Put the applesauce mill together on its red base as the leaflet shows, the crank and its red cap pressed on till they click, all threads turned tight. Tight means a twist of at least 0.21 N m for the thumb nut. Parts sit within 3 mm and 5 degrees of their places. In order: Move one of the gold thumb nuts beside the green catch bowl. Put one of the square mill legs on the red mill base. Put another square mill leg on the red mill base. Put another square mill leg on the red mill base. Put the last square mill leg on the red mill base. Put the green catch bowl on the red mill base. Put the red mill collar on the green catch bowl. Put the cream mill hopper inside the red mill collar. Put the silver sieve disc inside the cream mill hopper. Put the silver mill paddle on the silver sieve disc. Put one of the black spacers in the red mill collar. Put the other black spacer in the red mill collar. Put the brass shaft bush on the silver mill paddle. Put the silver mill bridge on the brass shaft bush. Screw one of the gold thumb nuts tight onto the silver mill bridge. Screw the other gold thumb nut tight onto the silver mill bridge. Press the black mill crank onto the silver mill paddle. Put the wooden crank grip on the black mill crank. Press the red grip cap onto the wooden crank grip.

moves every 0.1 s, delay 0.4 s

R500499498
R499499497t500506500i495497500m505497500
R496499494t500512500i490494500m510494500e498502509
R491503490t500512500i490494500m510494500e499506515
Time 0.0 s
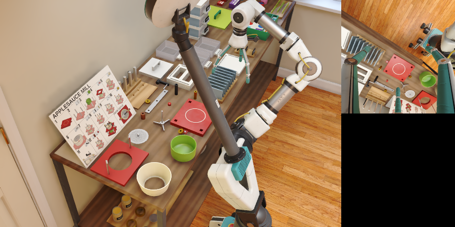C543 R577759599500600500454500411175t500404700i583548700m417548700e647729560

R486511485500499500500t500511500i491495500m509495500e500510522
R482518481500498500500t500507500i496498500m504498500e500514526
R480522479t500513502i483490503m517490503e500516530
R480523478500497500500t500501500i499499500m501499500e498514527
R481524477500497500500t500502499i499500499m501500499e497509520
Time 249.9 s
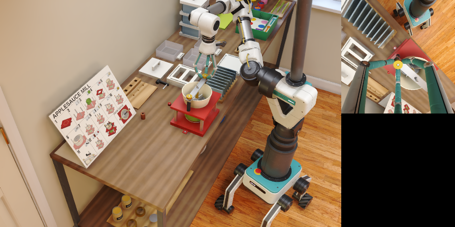C543 R545778614499600500474500403024t500481699i516509699m484509699e593721689

R502498500500422501500m499501500e492508502
R503498499500421501500e495505501
R502499499500420500500t500499500i501500500m499501500e497503501
R502499499500420500500i501501500e499501500
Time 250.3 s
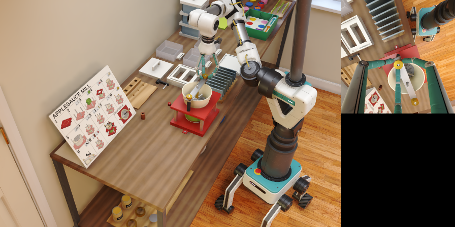C543 R545779614500600499526499404030t500478699i519511700m482510700e585728691

R501499500500420500500e501500500
R502498500500420500500e499502501
R502498500500420500500e498503501
R501499499499420500500e499502501
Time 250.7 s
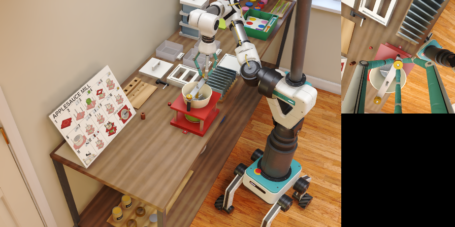C543 R545778614500600499585500448031t500478699i519511700m481511700e583730692

R501499499499420500500e500502501
R502498499499420500500e499502501
R502498500500420501500e499501501
R501499500500420501500e498503501
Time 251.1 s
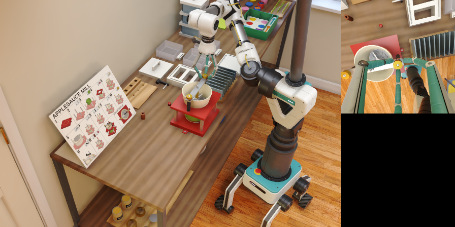C543 R545778614501600500595499532033t500477699i520512700m481512700e583730692

R501499500500420501500e498503501
R501499500500419500500e500502501
R501498499500419500500e503499500
R502498499500420500500e500502501
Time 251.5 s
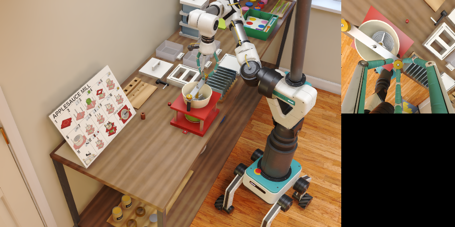C543 R545778614501600500526500597033t500477699i520512700m481512700e582730691

R502498499499420500500e500503501
R502499500500420500500e500502501
R501499500500420500500e498504502
R502499500500420500500t500501501i497498500m503498500e489512503
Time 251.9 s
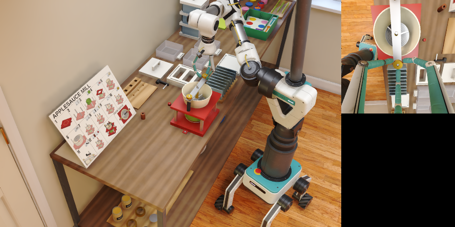C543 R545778614500600501442499582033t500477699i520512700m481512700e582730691

R502499500500420500500t500504501i496497500m504497500e472528504
R501499500500424500500t500504500i496497500m504497500
R501499500500444500500t500506500i499500500m505497500e465534501
R501498499500471500500t500501500i499499500m501500500
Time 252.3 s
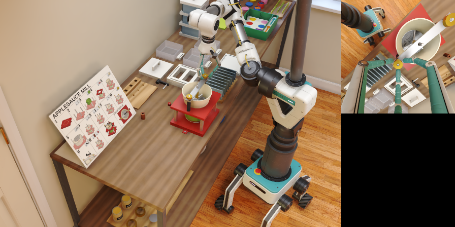C543 R545778614500600501400500508033t500477699i520512700m481511700e583730691

R502498499500511500500t500505499i493496498m506498498
R502498499501544500500t500509497i488491496m511496496e533471499
R502498499501567500500i489493496
R502498499500577500500t500508497m509496497e556449491
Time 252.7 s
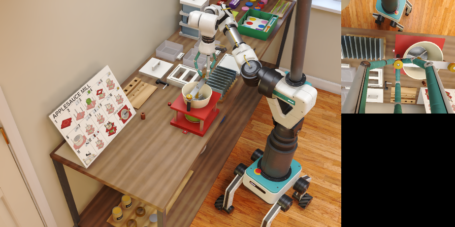C543 R545778614500600500421500438025t500481700i517510700m484508700e573739692

R501498499500580500500e543462492
R501498500500581501500m509495497e524480495
R501498500500582501500t500507498e507496499
R500498500500582500500e504499500
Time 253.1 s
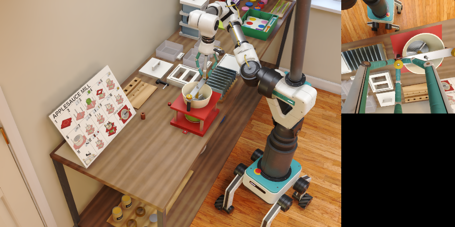C543 R545778614500600501403500477023t500482700i517509700m486508699e579733692

R501498500500582500500e502500500
R501498500500582500500e501501501
R501498499500582500500e498503502
R501498500500582500500e497504502
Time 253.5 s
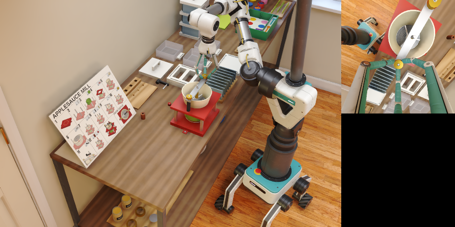C543 R545778614500600501414500552023t500482699i517509700m486508699e590723689

R501498500500582500500e499503501
R502498500501583500500e502500500
R502498500501583500500e501501500
R502498500501583500500e499502501
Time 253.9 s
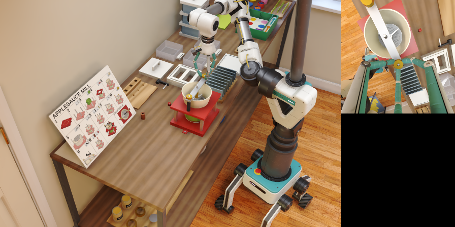C543 R545778614501600500498500600023t500482699i517509700m486508699e590723689

R502498500500582500500e497505502
R502498500500582500500e497505503
R502498500500582500500e497505502
R502498500501582500500e501500500
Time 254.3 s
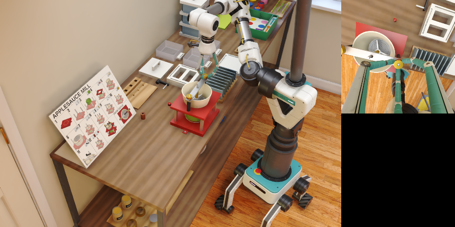C543 R545778614501600500577500564023t500482699i517509700m486508699e591723689

R502498500501582500500e502499500
R502498500501582500500e501500500
R502498500500582500500i488495496e498502501
R501498500500583500500e501499500
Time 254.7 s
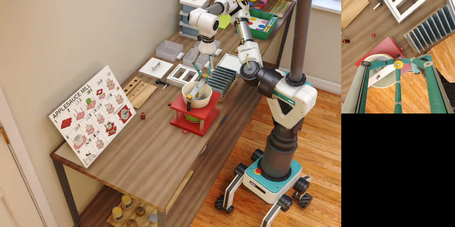C543 R545779614500600499598500480023t500482699i517509700m485508699e590724690

R502498500500583500500e506494498
R502498500500579500500e516485493
R502498499500557500500
R502498500500533500500
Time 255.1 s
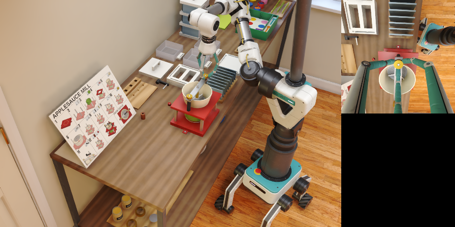C543 R545779614500600500545500411023t500482699i516510700m485508699e591723690

hold
hold
hold
hold
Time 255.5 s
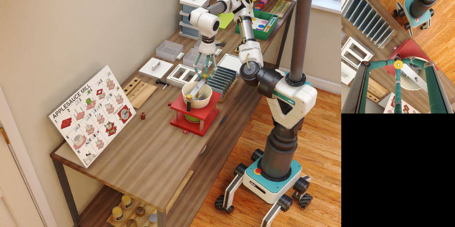C543 R545779614500600500470500405023t500483699i516510700m485508699e595719688

R501498499500498500500t500505499i491495497m507497498
R502498499500493500500t500502499i497498499m502499499
R502498499500473500500t500499500i501500500m499500500
R502498500500450501500t500499500i501501500m499501500e462538515
R501499500500432501500t500498500i502501500m499502500e456543515
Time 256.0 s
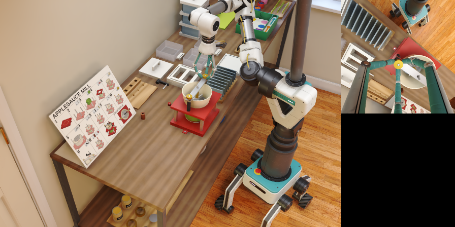C543 R545779614500600500463500407023t500483699i516510700m485508699e596718687

R501499500500424501500t500497500i502501500e467532510
R501499500500421500500t500497500i503501500m498502500e479520505
R502498500500420500500i502501500e490510502
R502498500500419500500i501500500e496505501
